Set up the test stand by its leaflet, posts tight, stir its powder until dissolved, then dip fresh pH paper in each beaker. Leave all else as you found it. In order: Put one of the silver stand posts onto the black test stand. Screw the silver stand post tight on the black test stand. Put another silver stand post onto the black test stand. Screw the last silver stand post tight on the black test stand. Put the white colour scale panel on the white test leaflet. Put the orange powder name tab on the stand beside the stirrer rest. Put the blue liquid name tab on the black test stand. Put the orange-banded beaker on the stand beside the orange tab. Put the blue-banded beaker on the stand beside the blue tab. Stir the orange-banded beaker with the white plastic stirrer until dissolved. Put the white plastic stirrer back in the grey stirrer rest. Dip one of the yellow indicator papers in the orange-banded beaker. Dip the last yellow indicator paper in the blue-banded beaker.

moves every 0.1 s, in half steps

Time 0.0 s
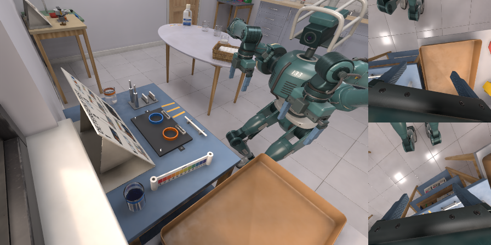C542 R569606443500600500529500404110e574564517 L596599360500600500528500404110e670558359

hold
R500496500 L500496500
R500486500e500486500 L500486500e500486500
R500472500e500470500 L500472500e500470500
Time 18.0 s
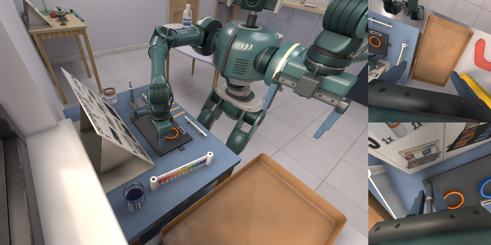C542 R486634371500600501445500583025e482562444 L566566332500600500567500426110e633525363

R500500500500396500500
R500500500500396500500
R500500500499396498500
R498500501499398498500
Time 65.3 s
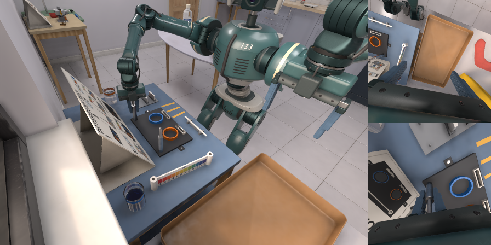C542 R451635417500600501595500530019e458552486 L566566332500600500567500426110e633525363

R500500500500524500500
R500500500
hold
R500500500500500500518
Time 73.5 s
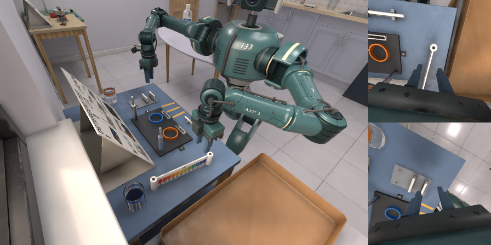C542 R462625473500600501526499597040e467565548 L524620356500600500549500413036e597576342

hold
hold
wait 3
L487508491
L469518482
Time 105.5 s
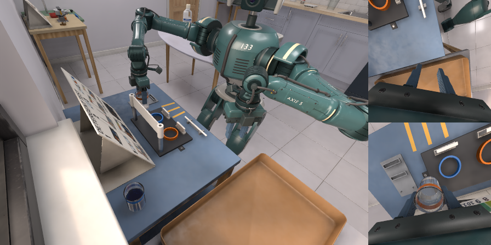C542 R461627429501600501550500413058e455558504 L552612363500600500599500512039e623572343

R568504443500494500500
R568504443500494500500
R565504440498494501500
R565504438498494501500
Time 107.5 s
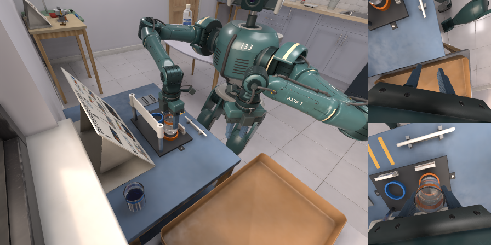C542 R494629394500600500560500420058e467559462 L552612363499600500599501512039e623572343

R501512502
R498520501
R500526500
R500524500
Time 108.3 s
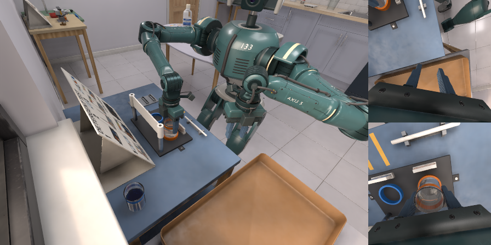C542 R494636394500600500560500420058e467562461 L552612363499600500599501512039e623572343

hold
R500504500500500500521
hold
hold
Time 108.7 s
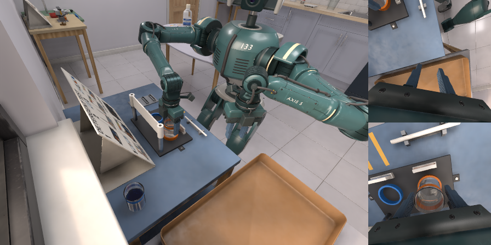C542 R494637394500600500560500420078e467563461 L552612363499600500599501512039e623572343

hold
R500498500 L498500499500502500540
R500486500 L484502490497508505540
R500470500 L464506480494516508540
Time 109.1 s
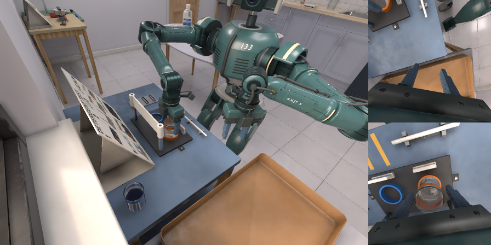C542 R494635394500600500560500420079e467562461 L549612361497600499600503508057e622572343

R501446502 L440512468491526511532
R497432505 L419516456487532512500
R488444529500504500500 L409518450483534514500
R477468555502508499461 L407518449481534514500
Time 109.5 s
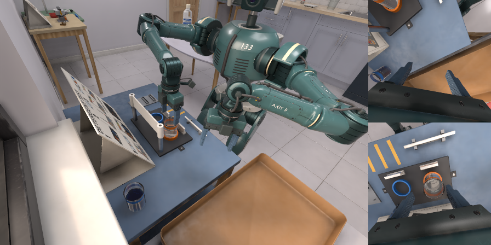C542 R493623398500600500558500419079e465556465 L532616352487599491598512484085e613574342

R467484577501512498500e469480575 L405516450481534514500
R462492589500516500500 L404516448481534512500
R462498593500518500500 L404516448481532512500
R462502593502518499500 L404516448478532511500e445502506
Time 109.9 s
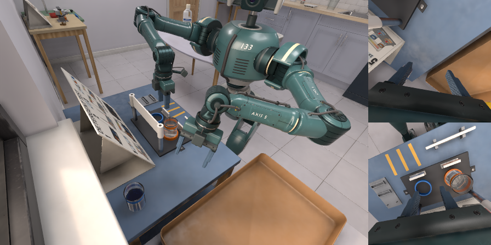C542 R485621418501600500548499412046e458553484 L511619341475595483589516458085e600577342

R462504593502518499500 L404516448476532510500
R462504593502516499500 L404516448476532510500
R461506591500516500500 L404516448476532510500
R461506591500518500500e503510606 L407516449476532510500
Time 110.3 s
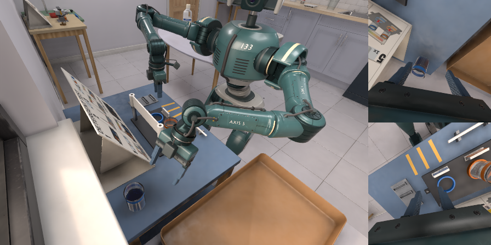C542 R476622438501600499536499407040e455555507 L490623329464589474575512435085e586578345

R462506593502518499500 L414514453475530508500
R462506593502516499500 L426510458475528506500
R462508593502516501500 L447506470478522505500
R463508591502518501500 L468502483485514505500
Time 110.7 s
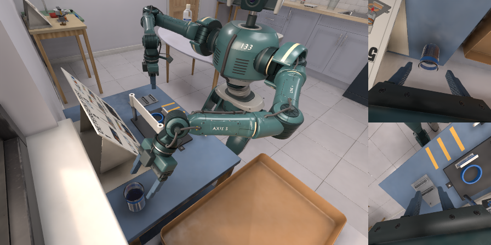C542 R468624459501600500524500403040e459560530 L476625322455583467562502421085e575580349

R466508581502518499500 L487500491490506503500
R471508570500516500500 L495500497
R478506551500512500500 Le502490499
R487502531502508501500
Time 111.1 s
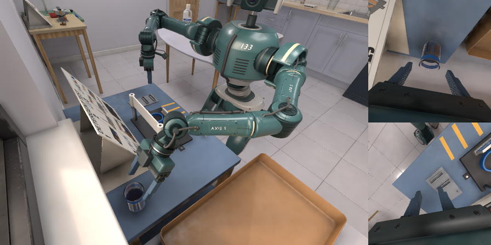C542 R462625472501600500513500401040e466567547 L475625321454582466560501420085e574580350

R494500514
hold
R500500500500500500500
hold
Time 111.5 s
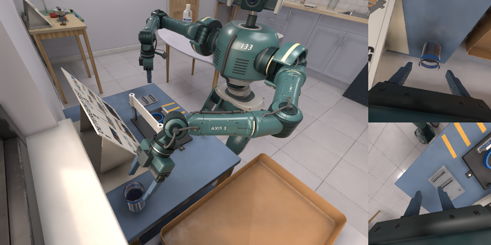C542 R462625473500600501512500401040e467567548 L475625321454582466560501420085e574579350

hold
L489492491
L476488482
L468502478500502500500
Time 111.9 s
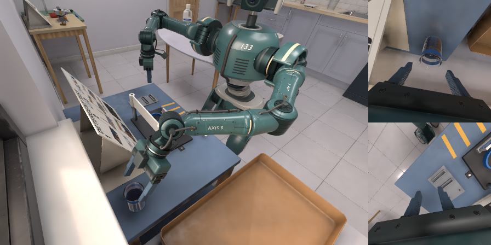C542 R462625473500600501512500401040e467567548 L471624318454582466560501420085e571579351

L471522480
L484536488
L494538495
L500536500
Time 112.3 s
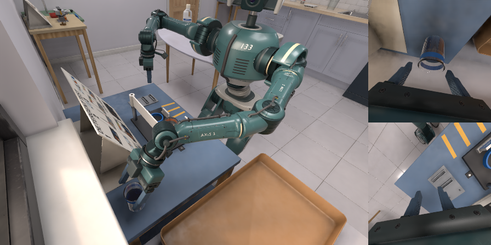C542 R462625473500600501512501401040e467567548 L468631316454582466560501420085e566582355

L502530499
L500524500
L500520500
L500514500
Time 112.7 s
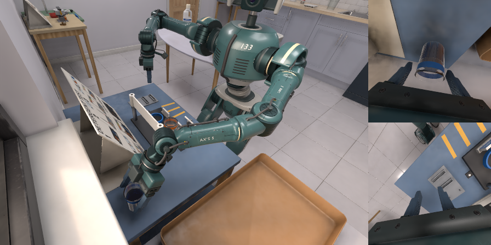C542 R462625473500600501512501401040e467567548 L468636316454582466560501420085e565585356

L500508500
hold
hold
L500500500500500500460
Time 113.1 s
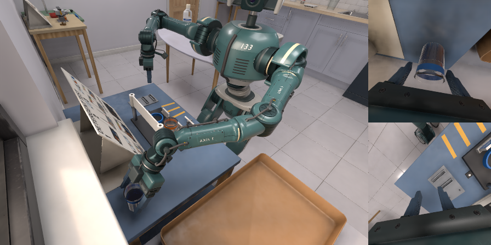C542 R462625473500600501512501401040e467567548 L468637316454582466560501420085e565585356

L500500500500500500460
L500500500500500500460
L500500500500500500460
L500500500500500500460
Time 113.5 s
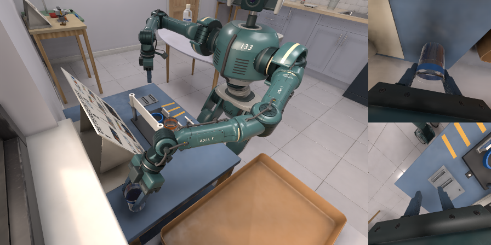C542 R462625473500600501512501401040e467567548 L468637316454582466560501420059e565585356

L500500500500500500490
L500500500500500500490
L500500500500500500490
hold
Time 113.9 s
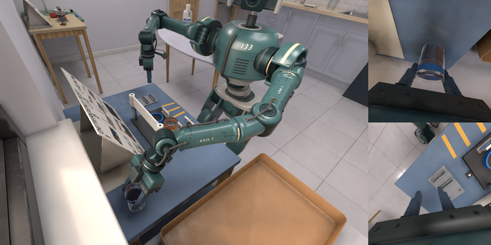C542 R462625473500600501512501401040e467567548 L468637316454582466560501420059e565585356

hold
hold
hold
hold
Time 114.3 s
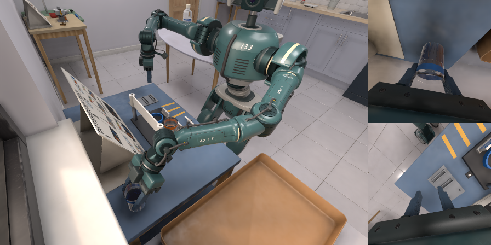C542 R462625473500600501512501401040e467567548 L468637316454582466560501420059e565585356

L500480500
L503462503
L520458517501498502500
L541464531
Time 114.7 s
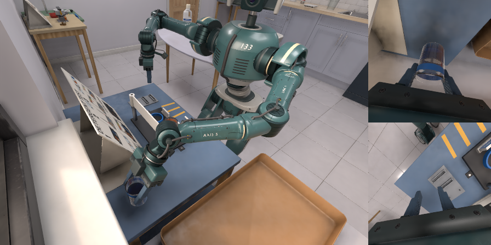C542 R462625473500600501512500401040e467567548 L471630319453582466561501420059e568583353

L555468544502496499500e564480464
L558466551e561476469
L555464556500496500500
L554464559500494500500
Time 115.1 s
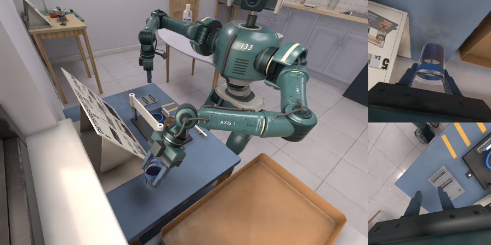C542 R462625473501600501512501401040e467567548 L483623330454582464563501422059e582579346

L550464562502494499500
L547464565501496498500
L542466569499496498500e523482493
L537466572500494500500e510480497
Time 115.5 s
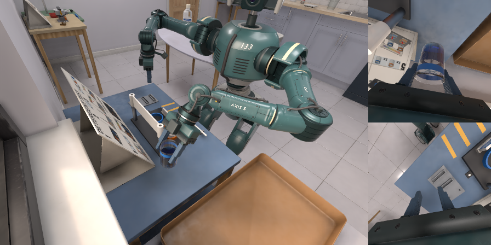C542 R462625473500600501512500401040e467567548 L493615345456582463566501425059e589576344

L531468574500494500500e499480498
Re501506502 L526472578502494499500
L519474582
L509474585500496500500
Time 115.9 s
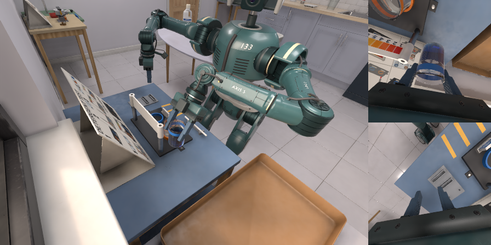C542 R462625473500600501512500401040e467567548 L499609362457582462569502427059e587572344

L501482585500494500500
L493484586500494500500
L485488586500496500500
L478494584500496500500
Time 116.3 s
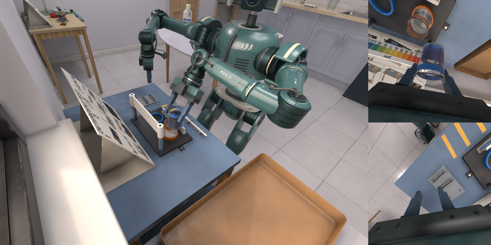C542 R462625473500600501512501401040e467567548 L497606380459582460571501430059e574570349

L473500582500496500500
L466504580500496500500e425494550
L460510575500496500500e427496556
L457516572500496500500e432502558
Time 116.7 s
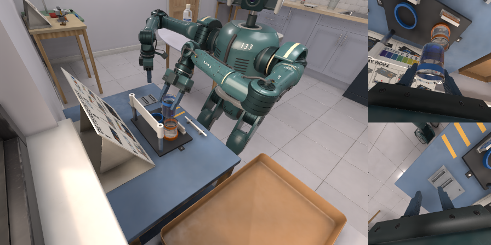C542 R462625473500600501512501401040e467567548 L489608397461582458574501433059e558569360

L454524569501496502500e437510561
L452530563501496502500e444516561
L452538556502496499500e451518559
L455548551500496500500e457522559
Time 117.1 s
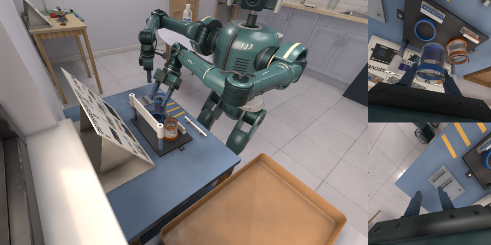C542 R462625473500600501512501401040e467567548 L478615411463582457577501436059e546572373

L464554538501496502500e467526550
L474552525501496502500
L487542512
L497528503500498500500
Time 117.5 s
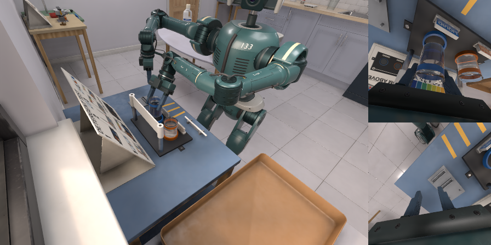C542 R462625473500600501512501401040e467567548 L473626416463582456578501438059e541578381

L500512500
hold
L500500500
hold
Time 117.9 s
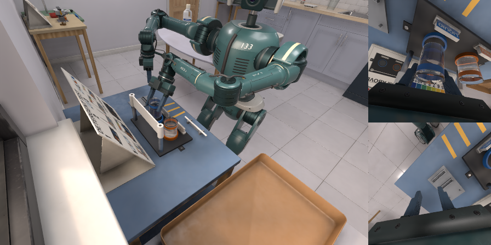C542 R462625473500600501512501401040e467567548 L473627416464582456579501438059e541579382

hold
hold
hold
L502504499
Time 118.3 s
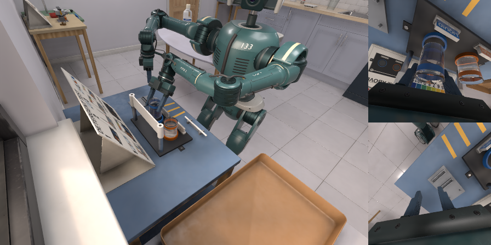C542 R462625473500600501512501401040e467567548 L473627416464582456579501438059e541579382

L501512498
L499520498
L500526500
L501526502
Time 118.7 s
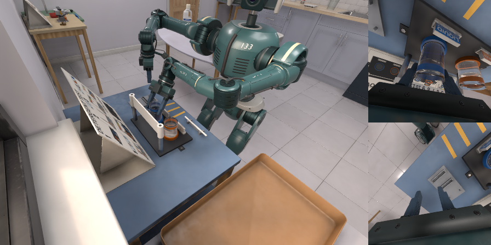C542 R462625473500600501512501401040e467567548 L473632415464582455579501438059e541581382

L500520500
L500512500
L500506500
hold
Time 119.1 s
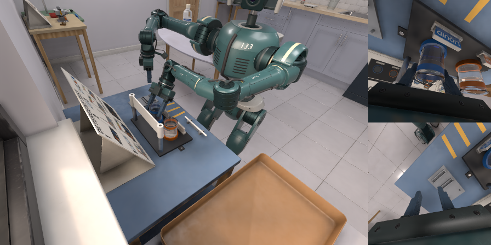C542 R462625473500600501512500401040e467567548 L473634415464582455579501438059e541583382

L502504499
hold
hold
L500506500500500500521
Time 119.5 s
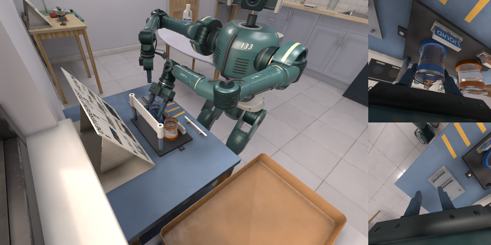C542 R462625473500600501512500401040e467567548 L473634415464582455579501438059e541583382

hold
L500502500
hold
hold
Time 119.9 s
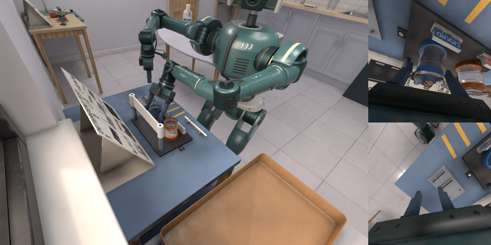C542 R462625473500600501512501401040e467567548 L474635415464582455579501438080e541583382

hold
L500492500
L500478500
L500458500e500472494
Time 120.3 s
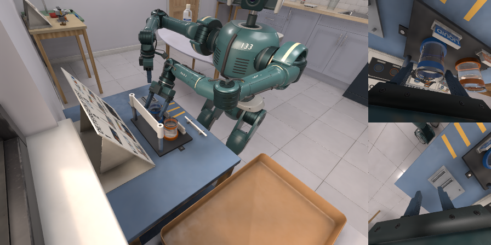C542 R462625473500600501512501401040e467567548 L474631415464582455579501438080e541582382

L500436500
L514440498509496501500
L540466494522488510500
R506498492500496500482 L564494491536480516460
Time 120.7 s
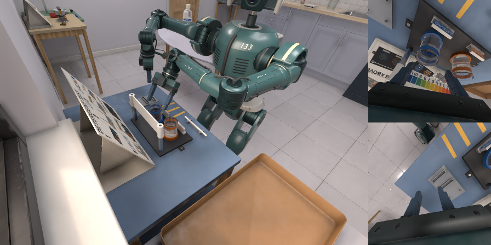C542 R462625473500600500512500401039e467567548 L479621415462584463582512444078e544578377

R517494480500488500500 L578512489550472520460
R534488462500478500500 L584524487558468520460e590564418
R554482444500470500500 L586530486561466515465e604570424
R564478430500466500500e465456421 L585532484562464510500e617574437
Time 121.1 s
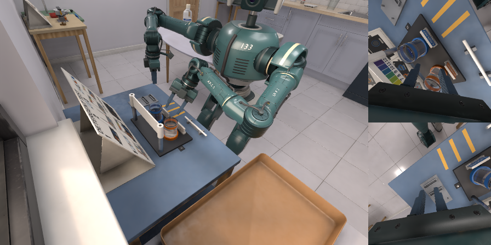C542 R471622463500600500530500405022e463564540 L498626412456589491588541477042e562591359

R569478424500466500500e467452407 L583532483562464506500e630572447
R566478429500466500500e475458405 L582532481563466501500e642562458
R560480438499466498500e484468413 L581532479562466498500e652550470
R545484450499472498500e491476430 L580530475563466493500e658532483
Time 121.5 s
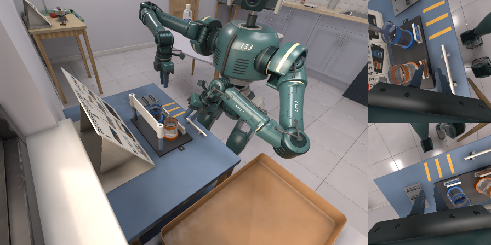C542 R485617449500600501554500416022e457554520 L516633407454586521588542522030e593604350

R529490466499480498500 L579530472562468489500e657512494
R518496482500486500500 L572530468562470485500e643494502
L561526467561472481500
R500500500 L543518468553476482500
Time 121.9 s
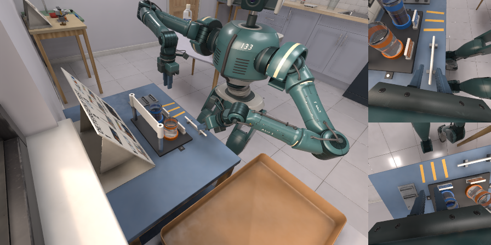C542 R488616445500600501560501420022e457552512 L531638400455575549582513555030e624604350

L526510475538484486500
L512504486522492491500
hold
hold
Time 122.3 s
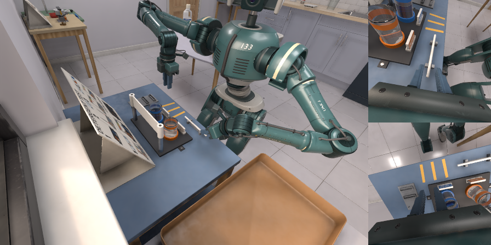C542 R488616445500600501560500420022e457552513 L533639397456570557579501561030e630603351

L501500502500500500500
hold
hold
hold
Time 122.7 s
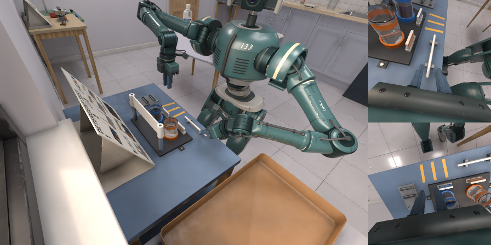C542 R488616445500600501560500420022e457552513 L533639397456570557579500561030e631603351

hold
L498518501499502498500
L499534502
L501534502
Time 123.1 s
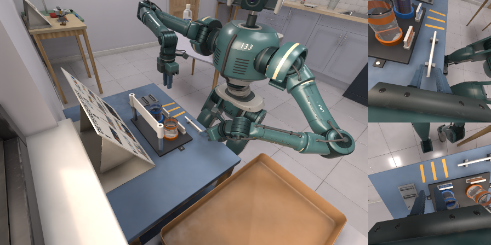C542 R488616445500600501560500420022e457552513 L533644398457570557580500560030e630604352

L500526500
L500516500
L500510500
hold
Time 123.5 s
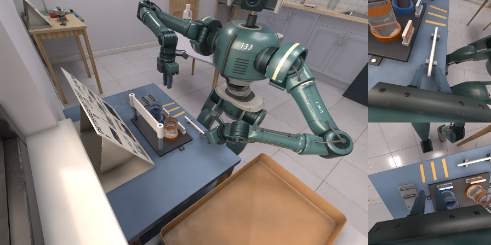C542 R488616445500600501560500420022e457552513 L533647398457570557580500560030e630606353

hold
L500500500500500500470
hold
hold
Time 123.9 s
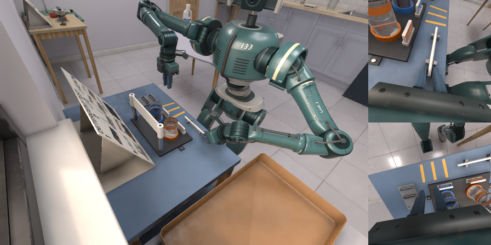C542 R488616445500600501560500420022e457552513 L533647398457570557580500560011e630606353

hold
hold
hold
hold
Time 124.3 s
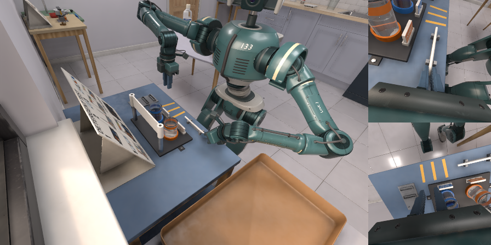C542 R488616445500600501560500420022e457552513 L533647398457570557580500560007e630606353

hold
L500480500
L500460500499502502500
L498450501490516514500
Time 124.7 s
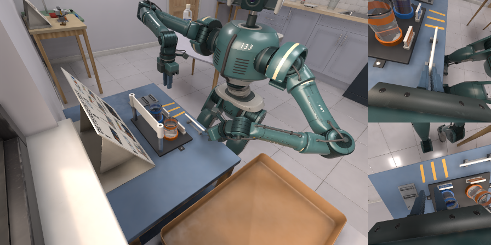C542 R488616445500600501560500420022e457552513 L533641398457570557581503558007e630604352

L494446500480534525500
L487440500472548538500
L481434500465560549500
L475434499461564552500
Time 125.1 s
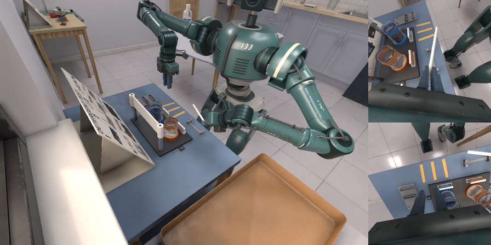C542 R488616445500600501560500420022e457552513 L530628398457571557590539519007e626602350

L470436499461564552500
L468438497461564552500
L466440498461564552500
L462440499461564552500
